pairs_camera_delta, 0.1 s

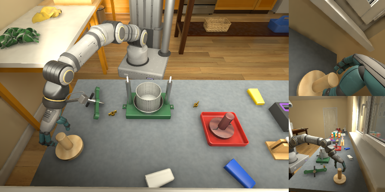R -285 134 511, 0 67 74, -46 66 -60, 48, tips 13 9 105, 18 69 105, 4 70 105. Base. Camera 576, 0 -67 -74

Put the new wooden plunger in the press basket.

position x=+0 y=+13 z=+14 rotation rx=+0.0 ry=+0.1 rz=+0.1 grip=-7 thumb thumb_x=-1 thumb_y=+4 thumb_z=+0 index index_x=+0 index_y=-5 index_z=+0 middle middle_x=+0 middle_y=-5 middle_z=+0 | base forward=+0 left=+0 turn_left=+0.0
